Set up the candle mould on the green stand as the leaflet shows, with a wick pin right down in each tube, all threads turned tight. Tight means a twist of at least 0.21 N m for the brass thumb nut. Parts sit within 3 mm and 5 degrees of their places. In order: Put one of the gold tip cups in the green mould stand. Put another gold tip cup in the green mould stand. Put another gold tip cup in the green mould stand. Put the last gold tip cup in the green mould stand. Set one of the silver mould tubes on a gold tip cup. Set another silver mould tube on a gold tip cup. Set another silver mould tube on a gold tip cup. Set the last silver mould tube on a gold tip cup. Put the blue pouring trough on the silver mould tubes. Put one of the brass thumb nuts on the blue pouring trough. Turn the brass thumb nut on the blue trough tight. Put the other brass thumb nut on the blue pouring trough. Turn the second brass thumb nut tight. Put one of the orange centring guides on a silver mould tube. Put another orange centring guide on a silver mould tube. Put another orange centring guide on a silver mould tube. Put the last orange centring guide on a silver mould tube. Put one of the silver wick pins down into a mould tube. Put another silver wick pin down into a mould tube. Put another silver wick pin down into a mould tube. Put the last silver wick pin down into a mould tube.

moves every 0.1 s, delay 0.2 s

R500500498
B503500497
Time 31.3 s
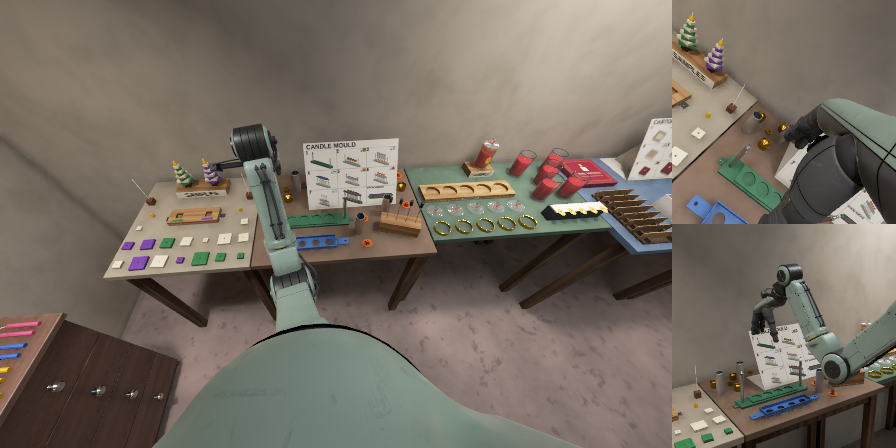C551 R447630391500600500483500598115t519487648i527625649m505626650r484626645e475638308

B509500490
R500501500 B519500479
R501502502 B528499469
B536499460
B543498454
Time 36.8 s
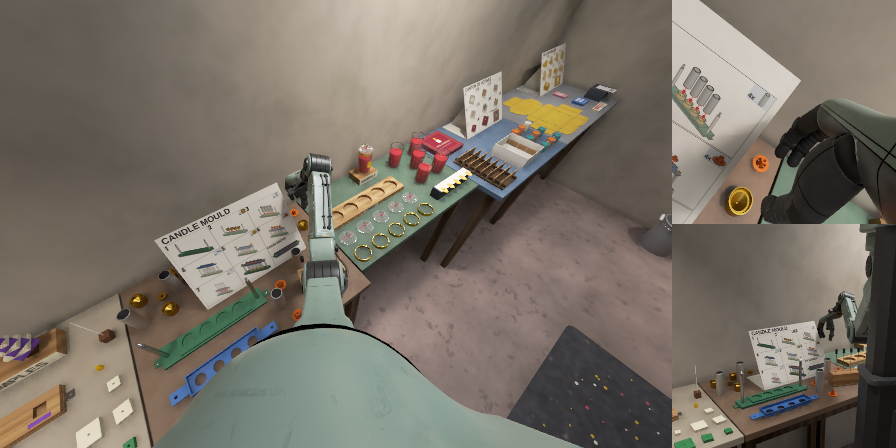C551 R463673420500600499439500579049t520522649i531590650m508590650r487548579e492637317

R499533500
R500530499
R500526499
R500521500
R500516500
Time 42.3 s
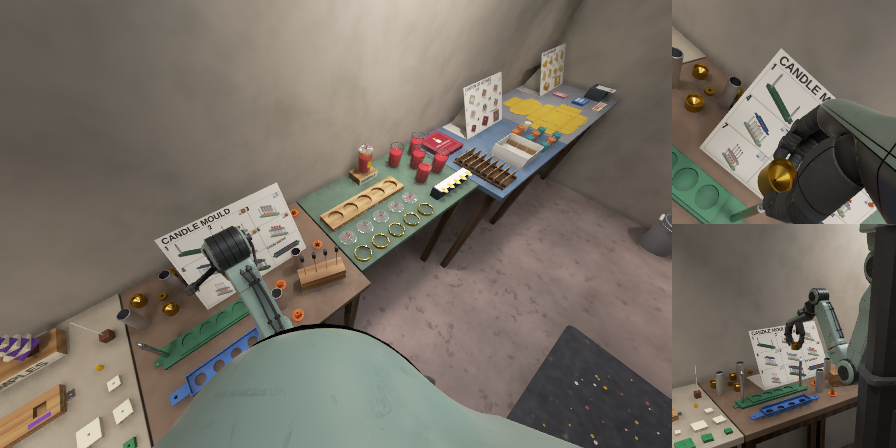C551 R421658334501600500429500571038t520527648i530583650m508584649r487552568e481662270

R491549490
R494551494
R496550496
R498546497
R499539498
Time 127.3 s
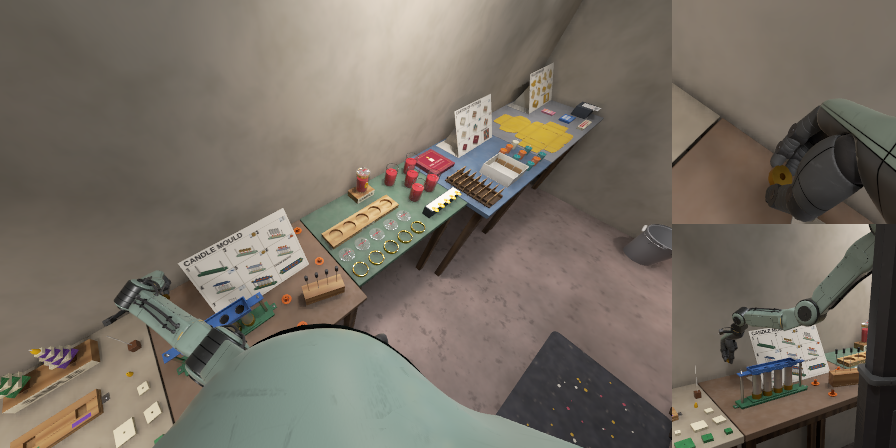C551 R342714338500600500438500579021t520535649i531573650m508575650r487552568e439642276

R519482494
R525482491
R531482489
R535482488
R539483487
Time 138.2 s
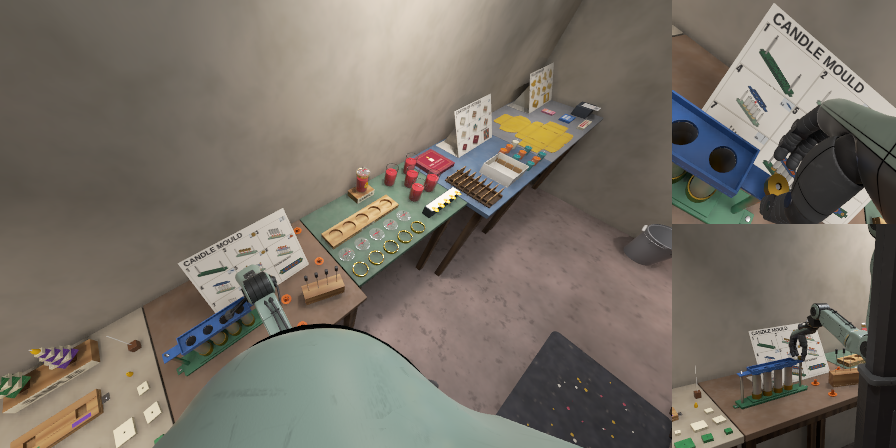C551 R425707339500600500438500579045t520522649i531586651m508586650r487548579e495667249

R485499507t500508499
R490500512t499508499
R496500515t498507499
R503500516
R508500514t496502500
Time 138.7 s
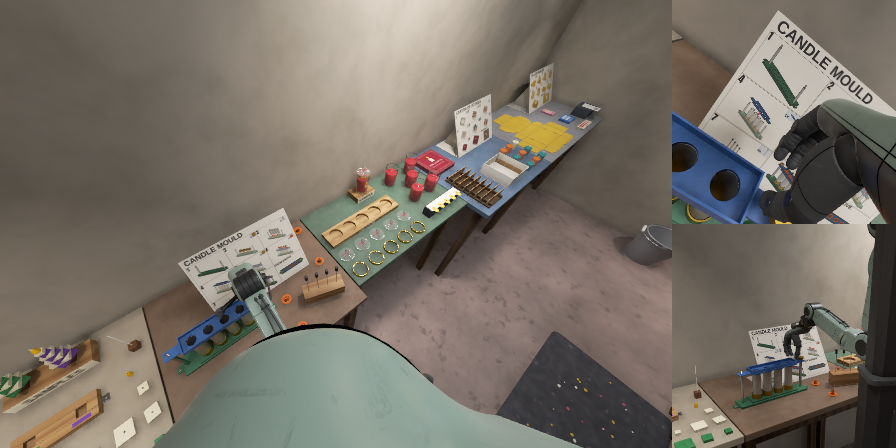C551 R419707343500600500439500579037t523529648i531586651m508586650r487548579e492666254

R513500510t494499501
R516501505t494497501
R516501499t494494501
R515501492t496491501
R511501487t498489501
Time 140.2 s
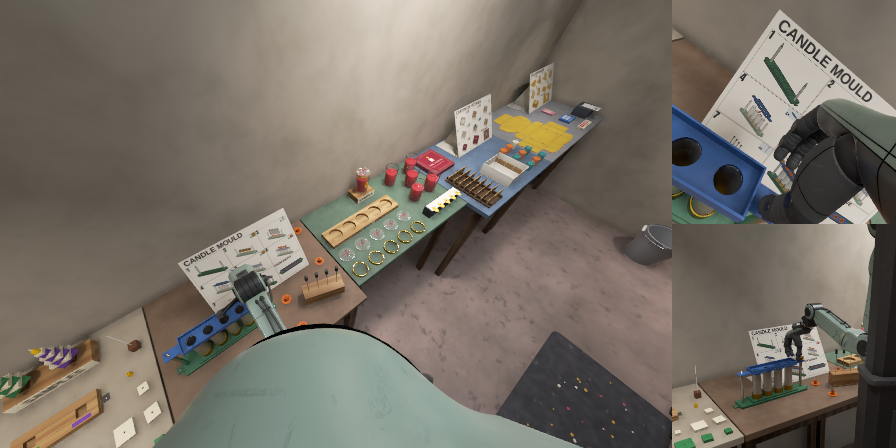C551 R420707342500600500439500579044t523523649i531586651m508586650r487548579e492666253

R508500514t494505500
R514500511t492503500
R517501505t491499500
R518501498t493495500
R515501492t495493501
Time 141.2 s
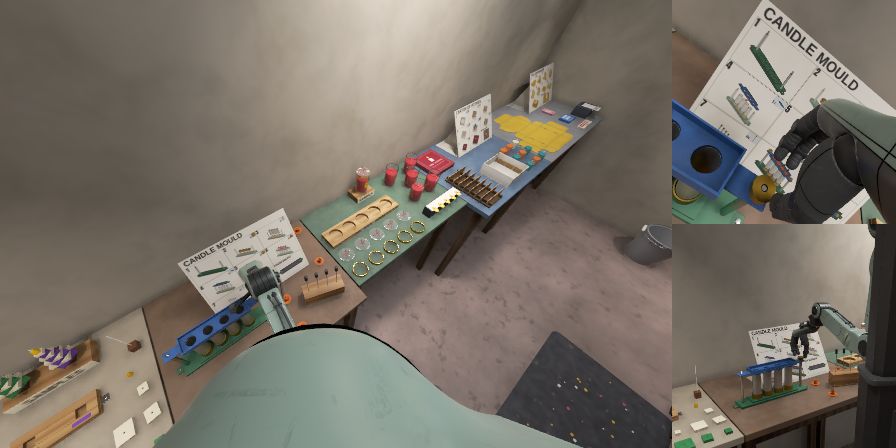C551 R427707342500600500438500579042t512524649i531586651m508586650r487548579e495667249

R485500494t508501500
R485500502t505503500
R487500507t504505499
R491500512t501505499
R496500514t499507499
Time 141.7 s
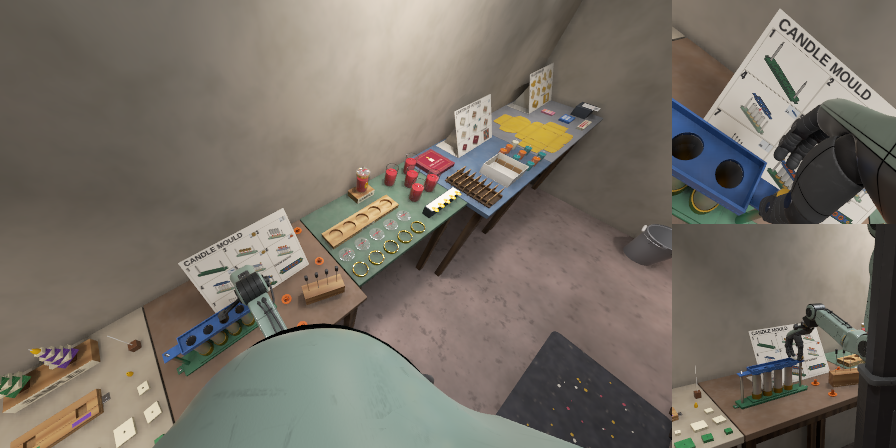C551 R421707340500600500439500579046t522521649i531586651m508586650r487548579e494667250

R502500515
R508500514t495504500
R513500510t492502500
R517501505t491499500
R518501498t492496501
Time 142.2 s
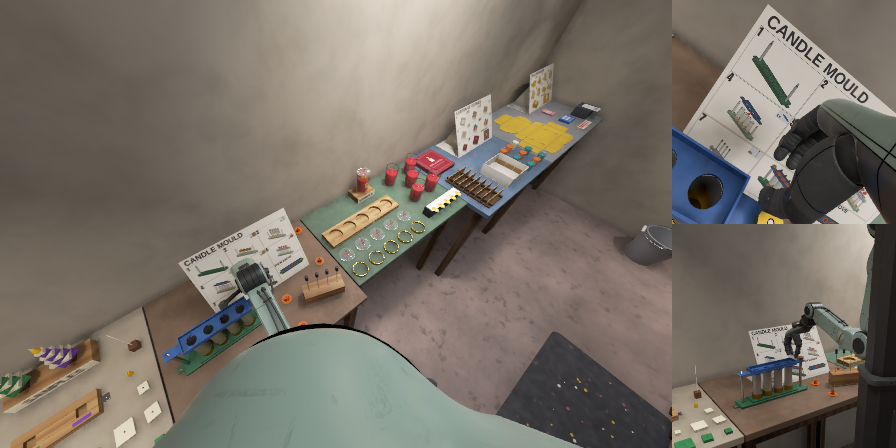C551 R422707347500600500439500579035t524532648i531586651m508586650r487548579e491666256

R517502491t494493501
R515502486t496490502
R512502481t500489501
R503501479t502490501
R495500481t504497500
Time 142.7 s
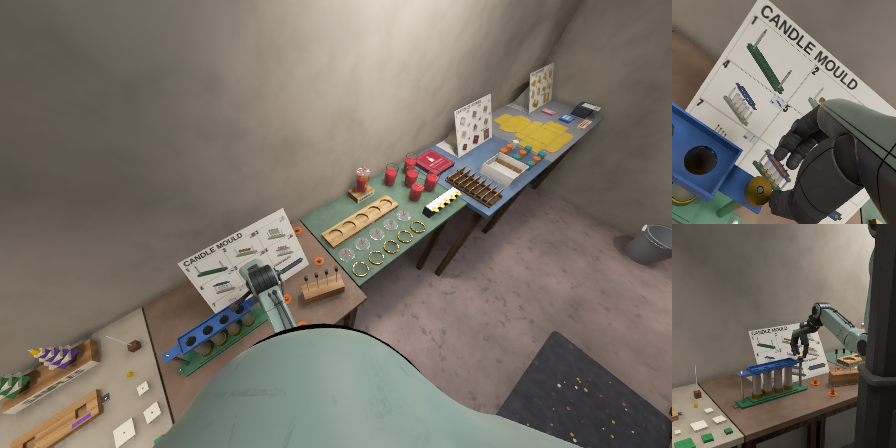C551 R429707343500600500438500579040t514527649i531586651m508586650r487548579e495667249

R494500490t504502500
hold
hold
hold
R502501499t500503500i500496500m500498500
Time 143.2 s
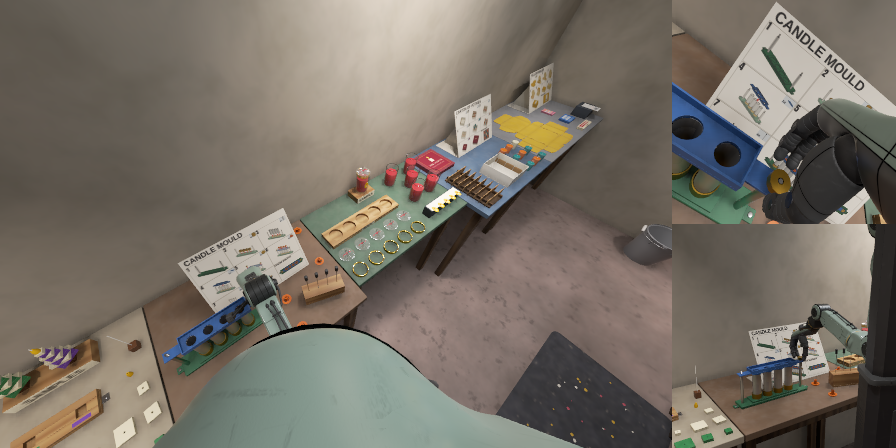C551 R428707338500600500439500579041t519525649i531586651m508586650r487548579e497667247

R503502498t500501500i500498500m500499500
R502502498500498500500t501510498i500493498m500495498r500500499
R500500499500495500500t500501500i500498500m500498500r500500501
R500500500500486500500t500503500i500497500m500498500r500500501
R500500501500477500500t501511498i499494499m500495499r500500498
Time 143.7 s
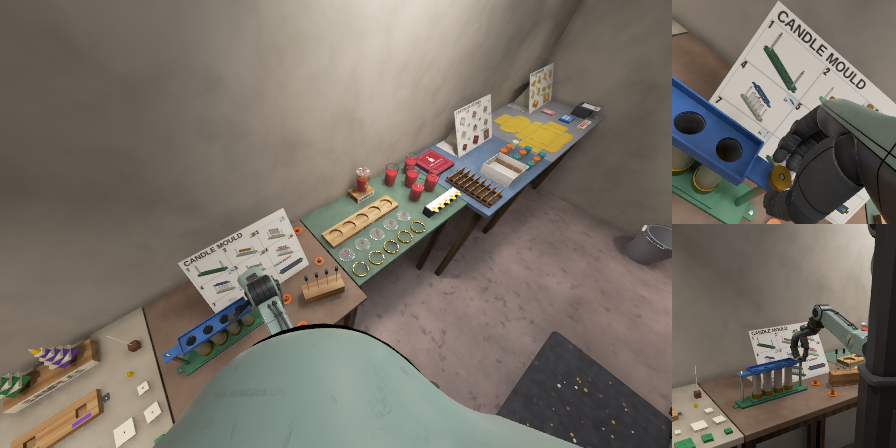C551 R428708338500600500436500577030t520532648i531580649m508582649r487548579e497667246

R500500501500471500500t500501500i500500499m500499500r500500499
R500500500500469500500t499498500i500503500r500500501
R500500501500467500500t499496501i501505501m500503501r500500501
R500501501499464500500t499497501r500500501
R500500501499462500500t500499500
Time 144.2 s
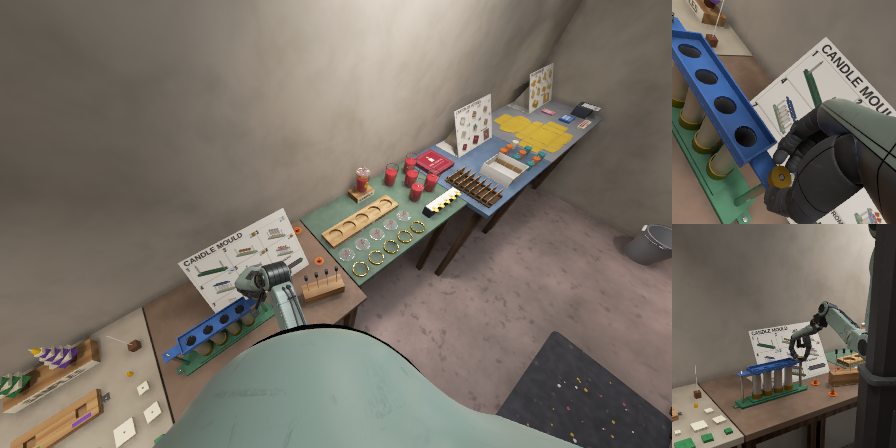C551 R428708338500600501405500533031t520531648i530581650m508581649r487548580e493666255

R500500500499462499500t500501500
R500500500499464499500t500506500i500496500m500496500
R500500500499469500500t500507500i500495500m500493500
R500499500499478500500t500505500i500495500m500495500
R500499500499488499500t500500499i500495500m500495500
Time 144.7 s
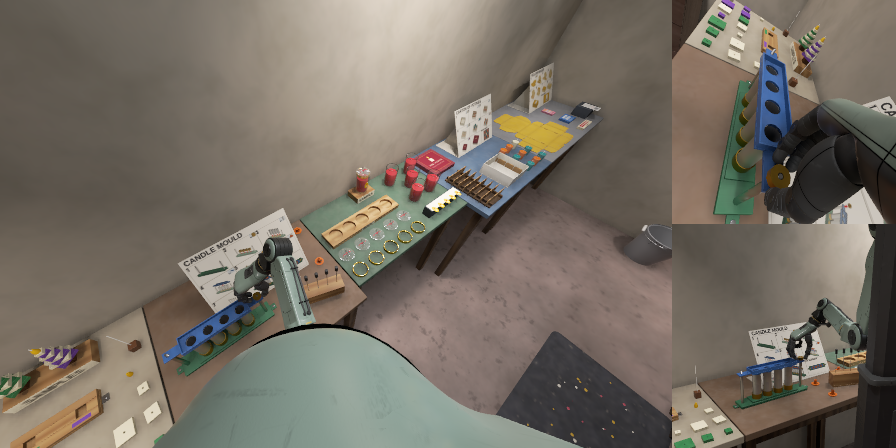C551 R428708338499600501406500466027t520533649i531579650m508578650r487548580e487662273

R500500499499495499500i500495500m500496500
Rt500511498i499496499m500497499r500500499
R500500499500501500500t502527492i498490496m499491495r500500497
R500500500500503500500t504541484i497484493m499485492r500500496
R500500500500511500500t505542482i497482493m499483492
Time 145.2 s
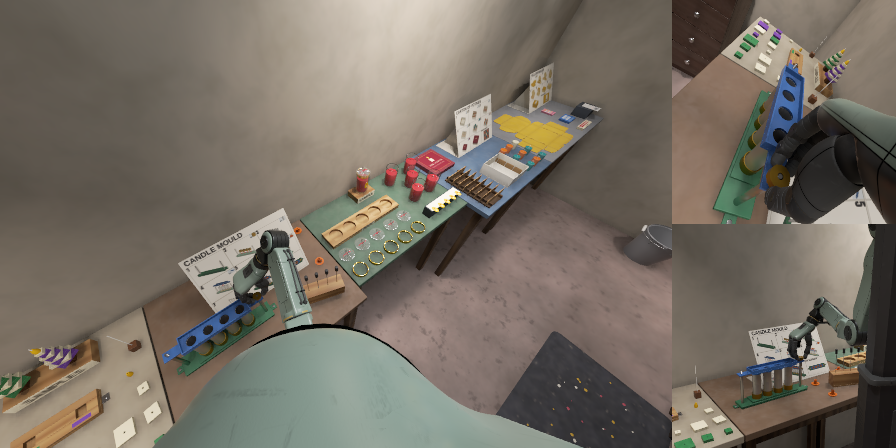C551 R428708338500600500410500456021t519534649i531575650m508574649r487548579e485661277

R499500499500521500500i497481493r500500496
R499500498500530500500t506539484i497480493
R499500498500538500500r500500497
R499500499500541500500t507539484m499485493r500501497
R499500499501538501500t508537484i498482493r500501497
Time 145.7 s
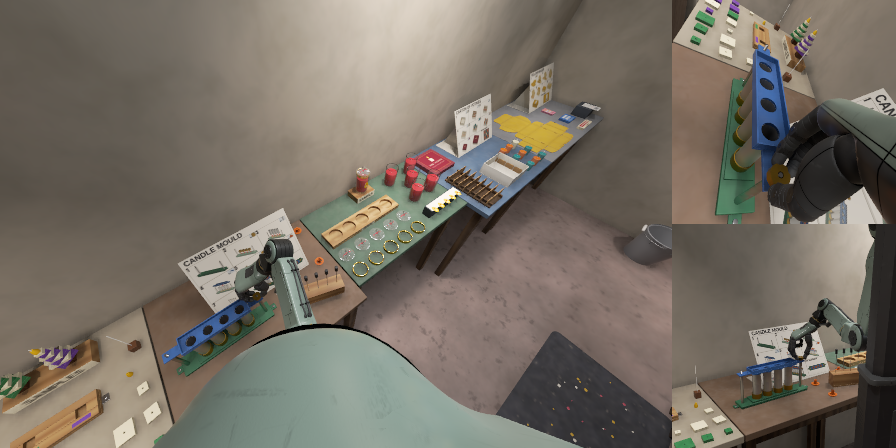C551 R428708338501600500400501499018t517537648i530575650m508573649r487548573e490665265

R499500499501536501500t508534486i498483494m499487494r500501497
R498500499501533500500t507533487i498484494r500501497
R498499499501531500500t507532488m500488495
R498499499501530500500r500501498
R498500499501529500500t508532488r500502499
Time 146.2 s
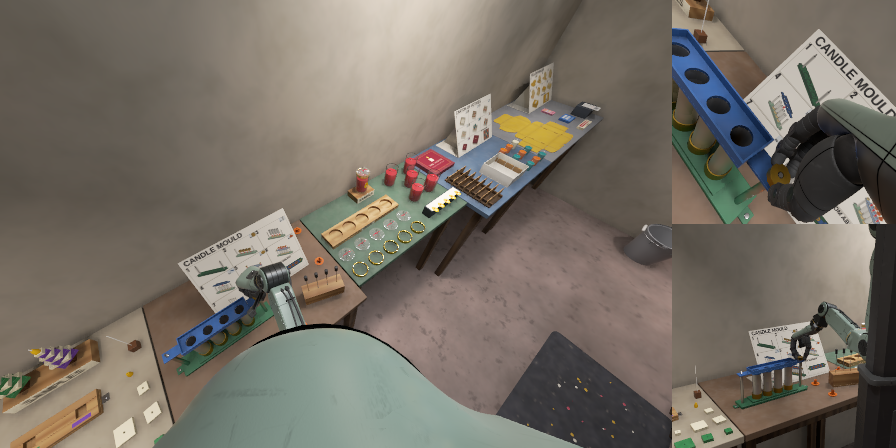C551 R428708338501600500417501555018t517537648i531575650m507573649r487550569e494667251

R498500499501529501500t508531488
R498499500500529501500t509531489i497486495
R498499500500529500500t510531489
R498500500501529500500
R498500500501527500500t512530489
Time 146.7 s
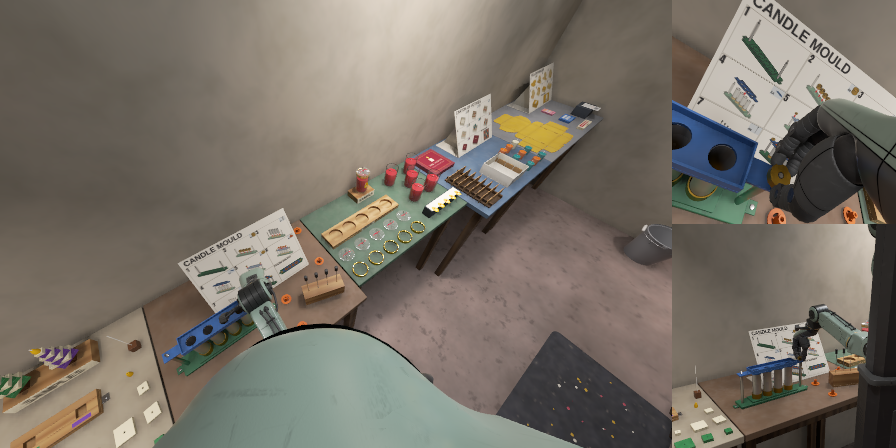C551 R429708338500600499463501593018t515537648i531574649m508574649r487552568e497667246

R498499501500525500500
R498499501500521500500t516530489i497486495
R498499501500517500500
R498499501500513500500t518530489i497485495
R498499501500509500500
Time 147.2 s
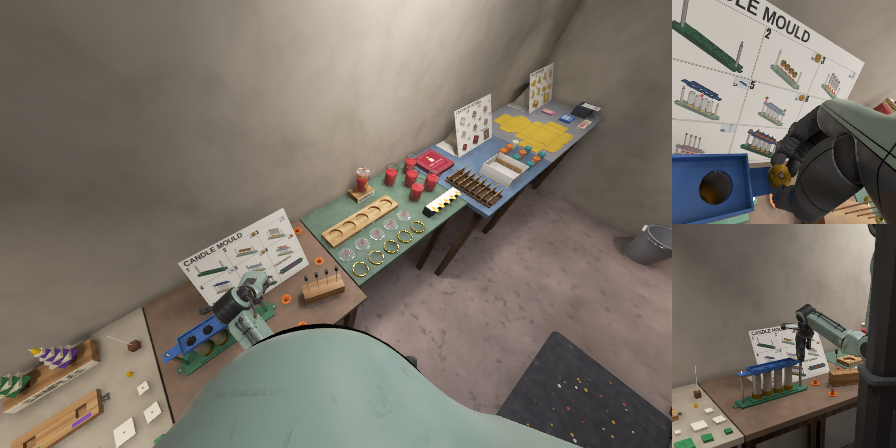C551 R429708337500600500503500600017t512537648i531574649m508573649r487552568e494667249

R498499501501506500500t519530489m499487494
hold
hold
R500499501500513500500
R500499501500524500500
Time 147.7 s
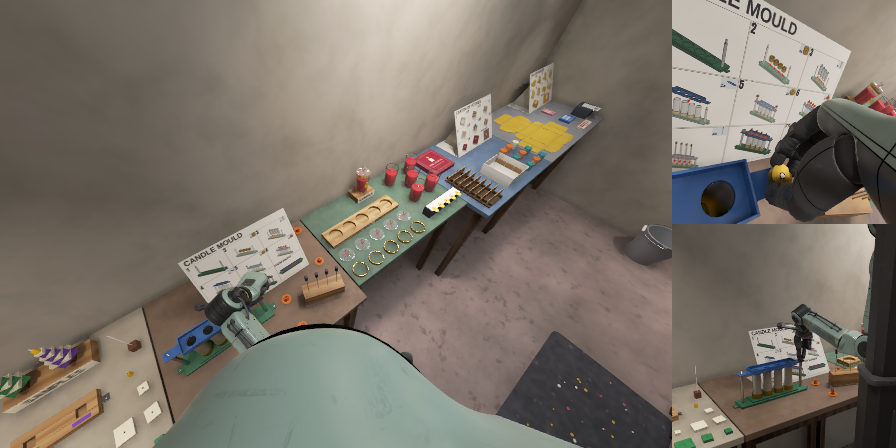C551 R428708337500600500512500599018t521537648i532573649m507574649r487552568e492667250

R500499501500518500500
hold
R501499501500503500500
R501499501500502500500t511532488m500484493
Rt509524492i497490496m500488495
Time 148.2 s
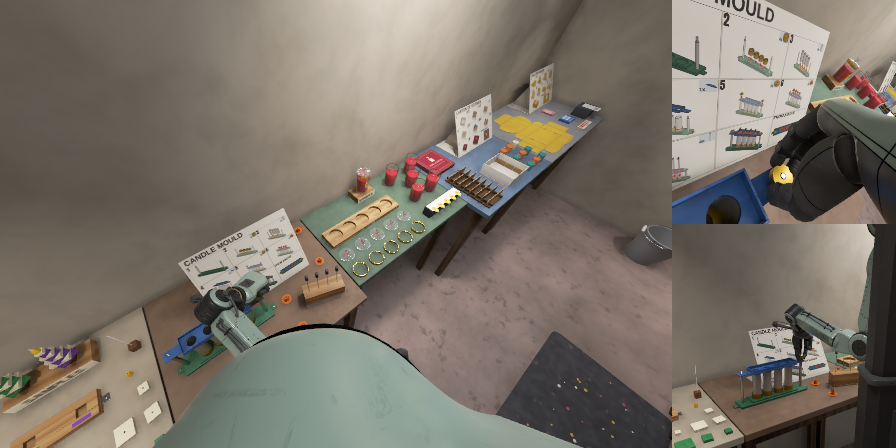C551 R428708337500600500533500594018t519537648i532573649m507575650r487552568e488666253

Rt503508498i499497499m500496498
R501498501t500499500i500501500m499500500
Rm500501500
Rt501500500i500501500
Rt501500500i500501500m500501500
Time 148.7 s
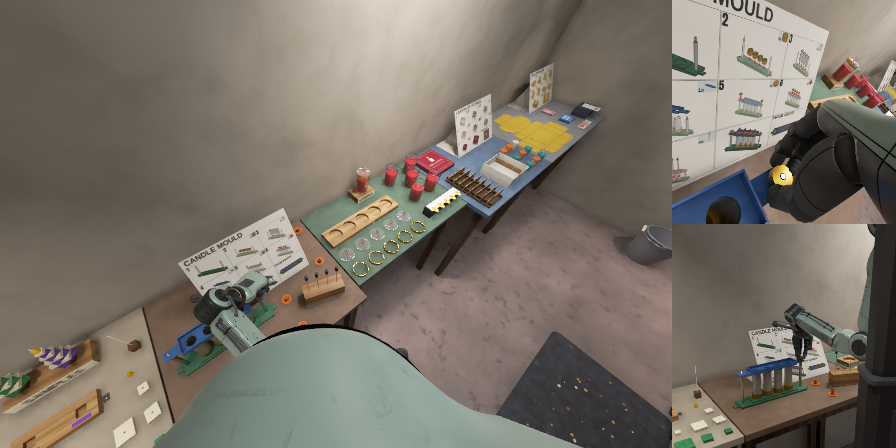C551 R428708338500600500534500594023t518534649i532574649m507576650r487552568e488666253

Rt501499500i500503500m500503500
Rt501497499i499506500m500505500r500498503
Ri499506500r500499506
R500499500t501498500i499503500r500499506
R500493500t500500501r500499507
R500485500r500499505
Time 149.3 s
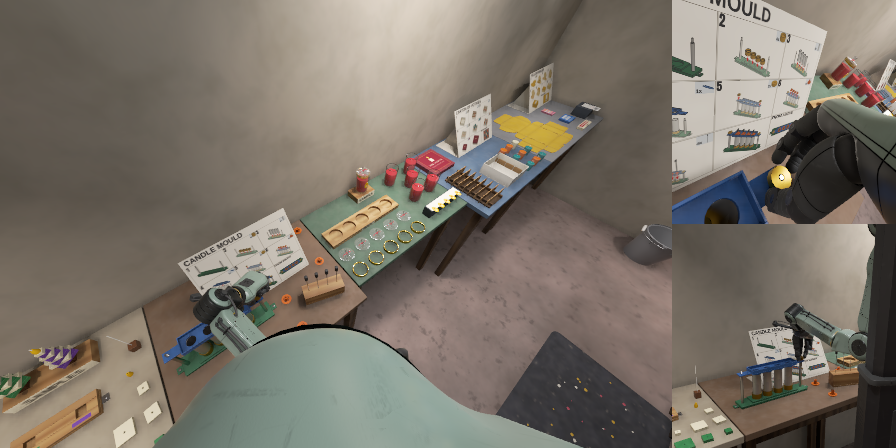C551 R428708338500600500534500594031t519531648i531581650m508581650r487551572e487666254

R500479500t500501500r500498505
R500477500
R500480500
R500486500
R500493500
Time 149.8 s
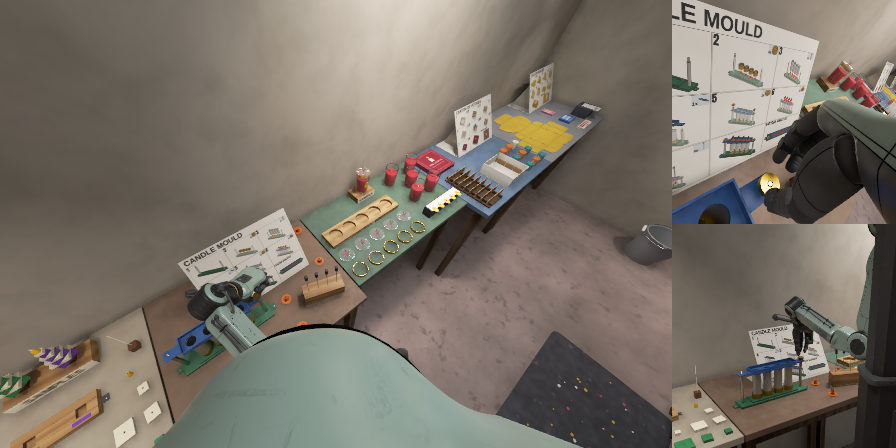C551 R428698338500600501534500594031t520531649i531581649m508581650r487548579e486666255

R500498500
hold
hold
hold
B500500505
B501500512
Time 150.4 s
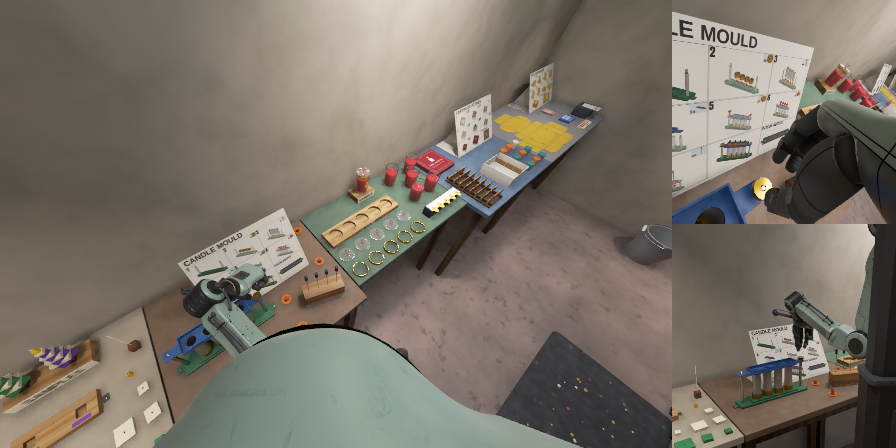C551 R428695338500600500534500594031t520531649i531581649m508581650r487548579e485665256

B501500521
B501500530
R499500499 B501500537
B501500544
B501500550
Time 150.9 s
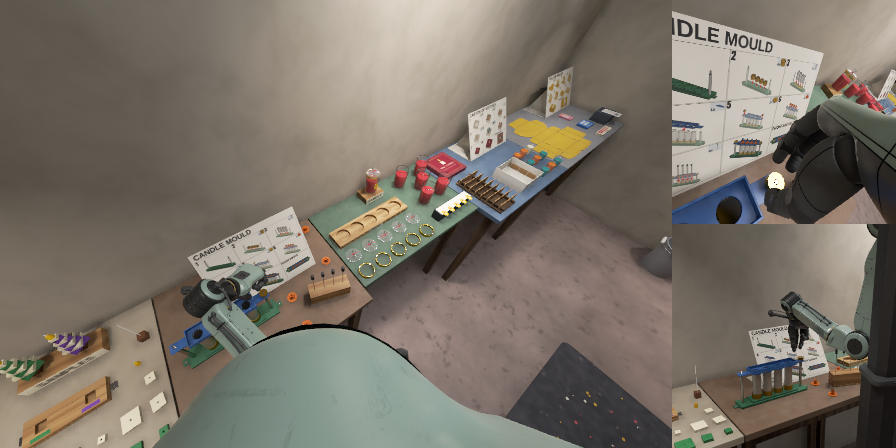C551 R428695338500600500534500594031t520531649i531581649m508581650r487548579e484665255

B501500555
B502500559
B502500562
R499500500 B502500565
B502500565
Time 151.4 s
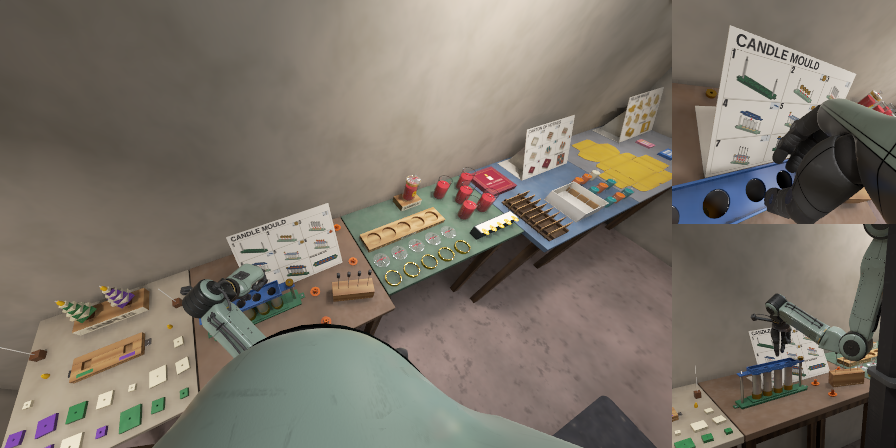C551 R428695337500600500534500594031t520531649i531581649m508581650r487548579e484665255

B502500565
B502500564
B502500561
B502500557
B502500553
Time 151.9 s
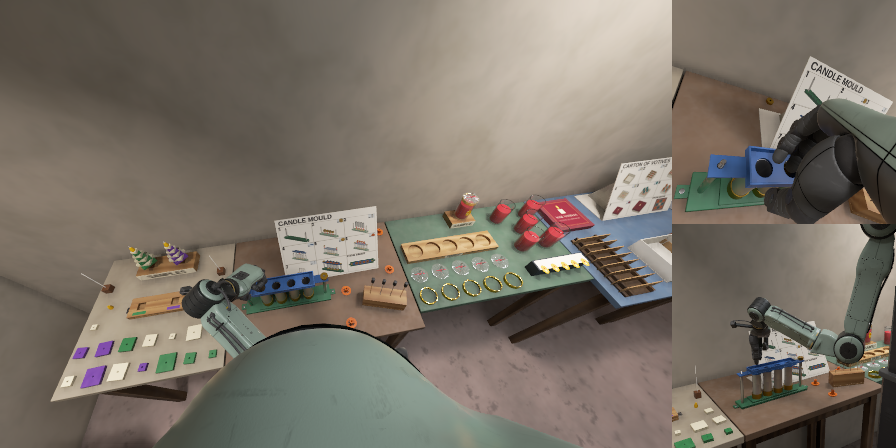C551 R428695337500600500534500594031t520531649i531581649m508581650r487548579e485665256

B502500547
R501500500 B502500540
B502500533
B501499526
R501500501 B501499518
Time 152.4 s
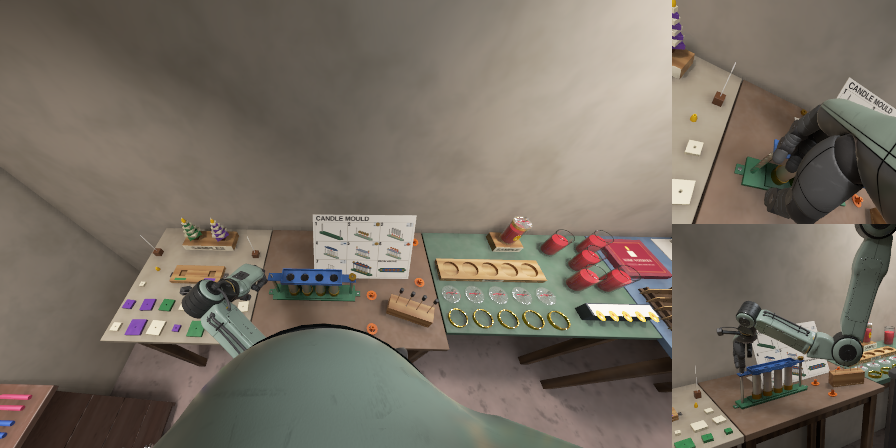C551 R428695337500600500534500594031t520531649i531581649m508581650r487548579e485665255

B501499508
hold
hold
hold
hold
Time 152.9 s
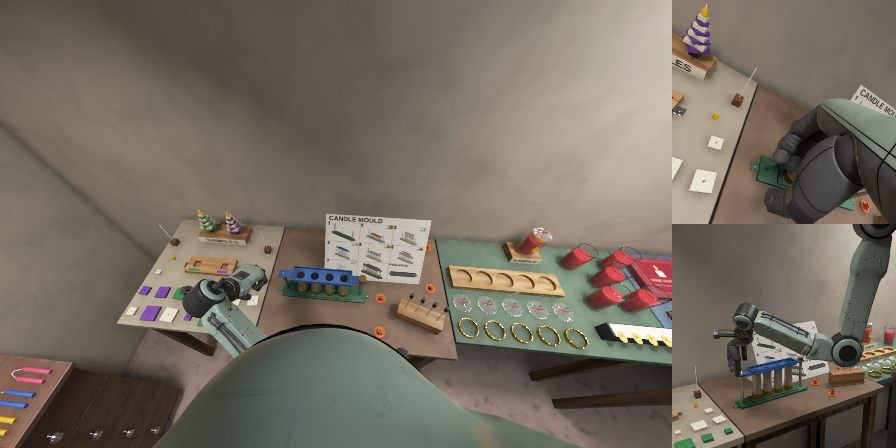C551 R428695338500600500534500594031t520531649i531581649m508581650r487548579e485665255

Ri500501501 B500500500
Rt500494501i499508502m500494497
Rt499481502i496523503m499480482
Rt500466501i495534501m499474462
Rt500463498i491534497m500478452
Rt501474497i493522496m501491464
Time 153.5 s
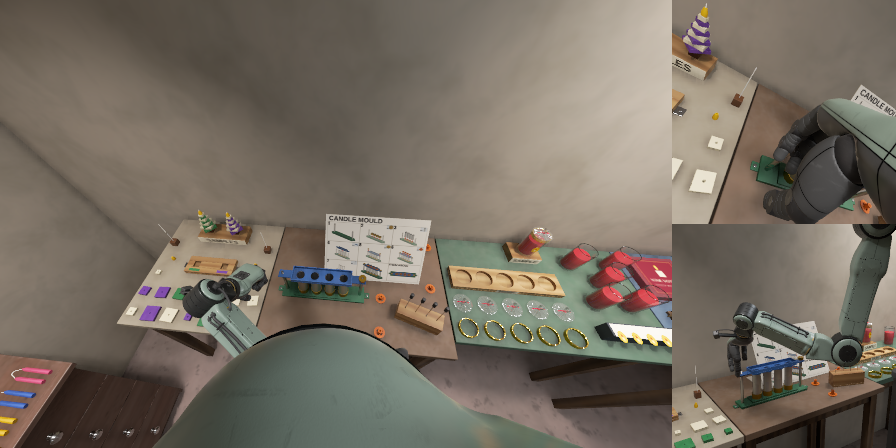C551 R428695338500600500534500594038t519525650i530590652m507573644r487548579e485665256

Ri494510496m501499480
Rt500496499m501500491
Ri499502499m500500495
R500499501t500501500i500498500
R502496504500501500500t500505501i500495500
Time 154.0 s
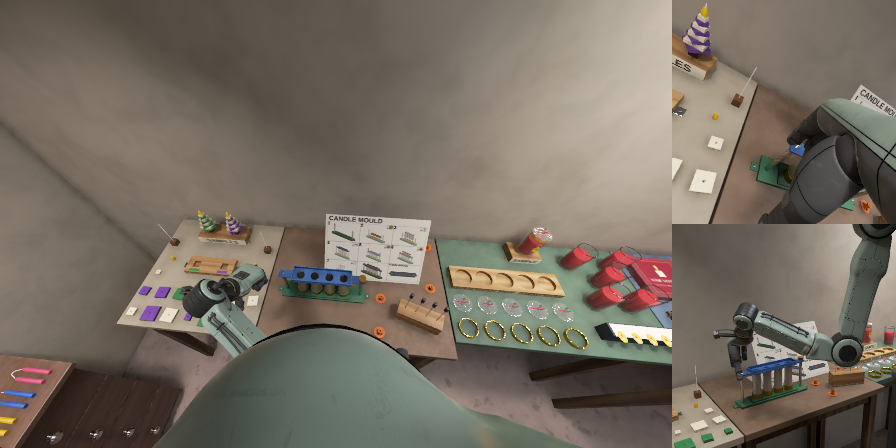C551 R428695338500600500534500594080t520488648i520621650m508553592r487548579e485665256

R504493508500502500500t500508501i500493500
R505491512500502501500t500510501i500494499
R506491515500503501500t500511500
R509490519501505501500t500511500i500495499
R511490522501506501500t500510500i500493500
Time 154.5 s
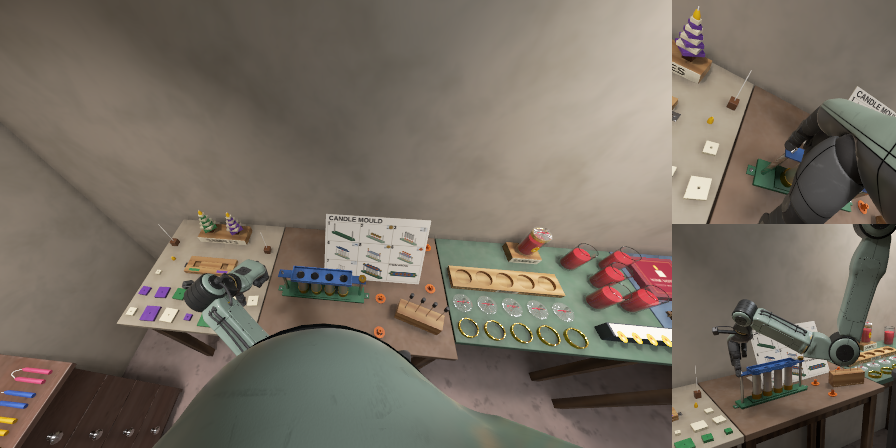C551 R430693341499600500536500593067t520496649i520611651m507553590r487548579e484665257

R512490525501506501500t500510500i500491500
R512490527501507502500t500511500i500489500
R512490529501507502500t500510500i500489500
R513490529501508501500t500509500i500489500
R513490529502508501500t500509500i500489500
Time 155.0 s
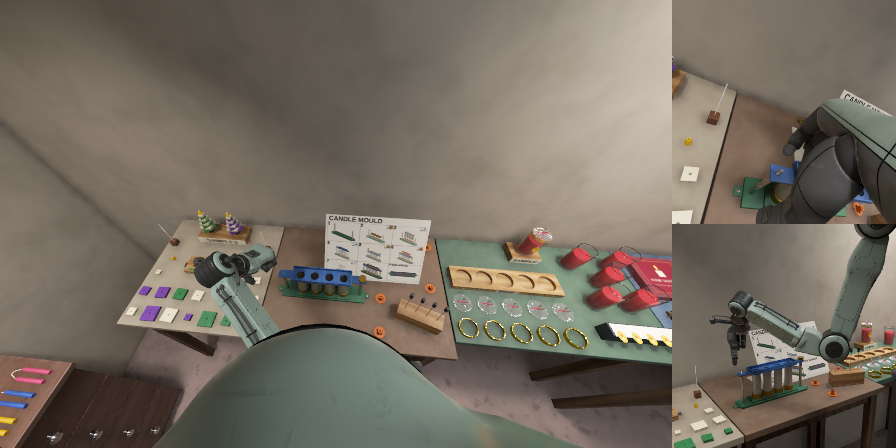C551 R435687354496600502547500588045t520512649i520600650m507553590r487548579e480663265

R513489529502509502500t500509500i500495500
R513490529502510502500t500503500i500495500
R513490529502510502500t500503500
R513490529503510502500t500502499i500495499
R513491529503510502500t501513497i501486497m500500497r500500498
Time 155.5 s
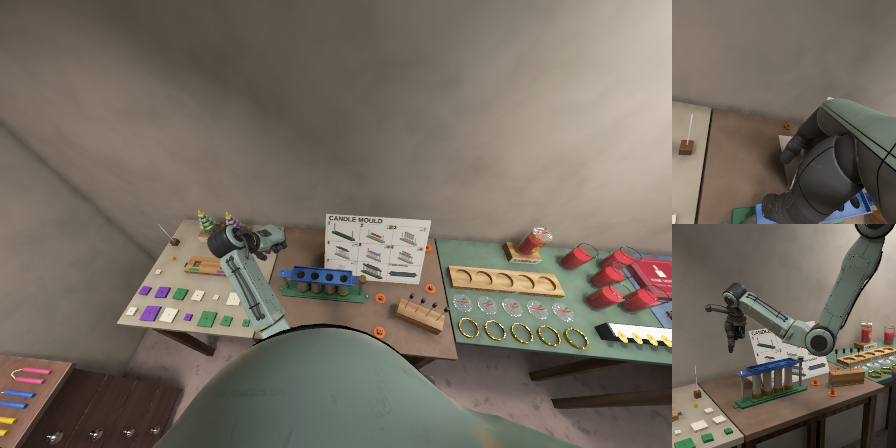C551 R442682370493600504561500580026t520525649i520587650m508552590r487548579e476660276

R513493529502510502500t500502500i499500500m501500500r500500501
R514493529502510501500t500505499i500496499m500500499r500500499
R514494529503509501500t499495501i499507501m500500502r500500501
R513494530503509501500
R514495530502509501500m500500501r500500501
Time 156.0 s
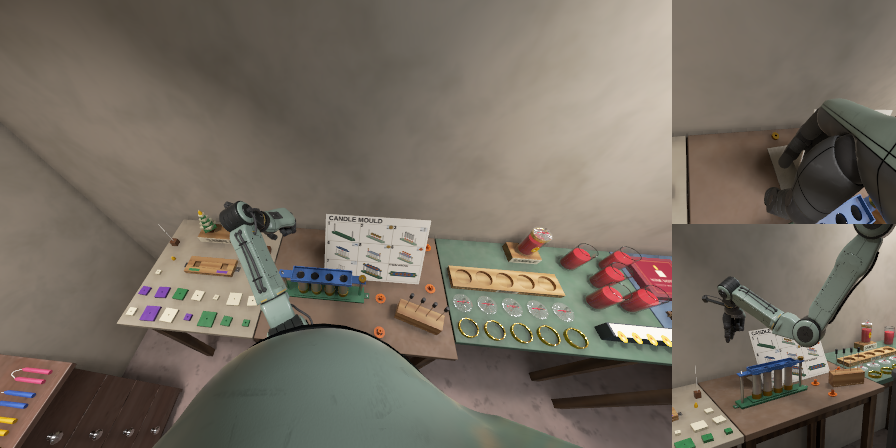C551 R450677387491599509575500566017t520531648i520581649m508552589r487548579e474654288

R513495530502509502500
R513495529503509502500
R513495529503509501500
R513495529503509501500
R512495528503508501500
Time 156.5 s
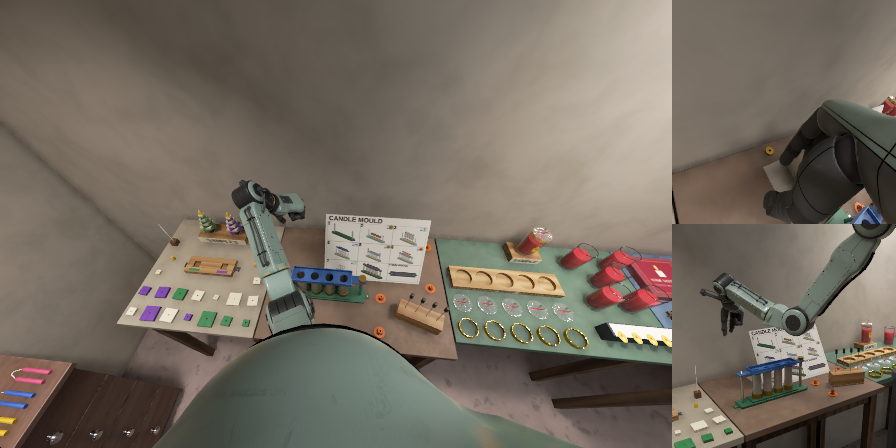C551 R458674405490598516586501551022t519528648i520584650m508552590r487548580e472645303

R512496525502507501500
R510496522502507500500
R508497518502506500500
R507497515502504501500
R505498512502503500500
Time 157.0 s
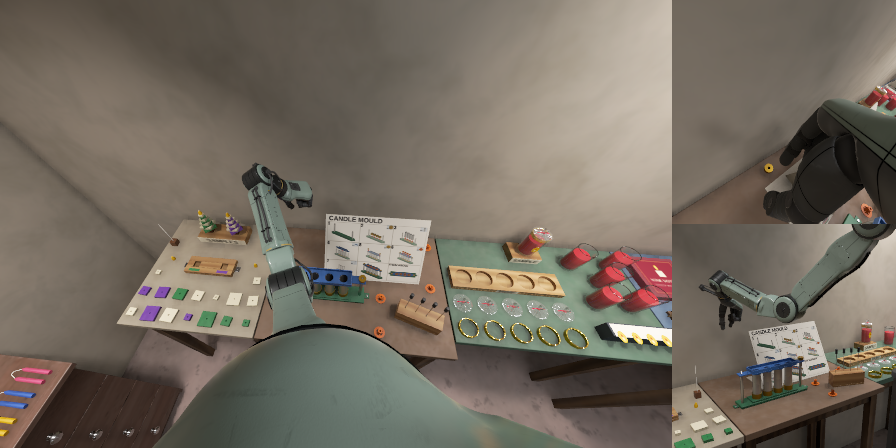C551 R464672418491598520592500539022t519528648i520584650m508552590r487548580e472637312

R504498508501503500500
R502499504
R501500501
hold
hold
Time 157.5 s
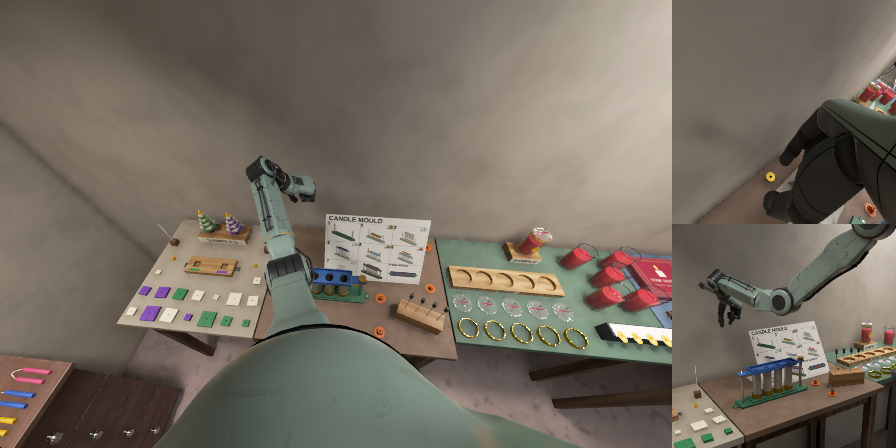C551 R466671424492597522594500533022t519528648i520584650m508552590r487548580e472632317

hold
R500503500
R500507500e500508500
R500512500e500514500
R500517500e500518500
R500520500e500519500
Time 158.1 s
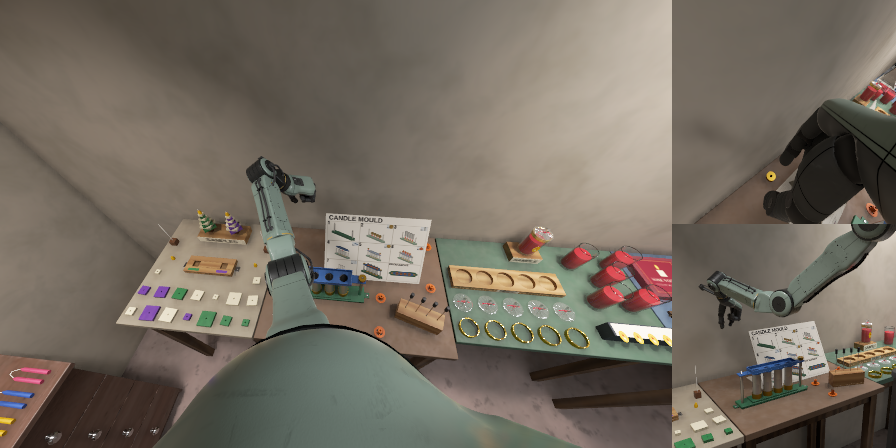C551 R466672424492597523594500533022t519528648i520584650m508552590r487548580e472631317

R500525500e500521499
R500524500e500521500
R500522500e500521500
R500520500e500521500
R500520500e500521500
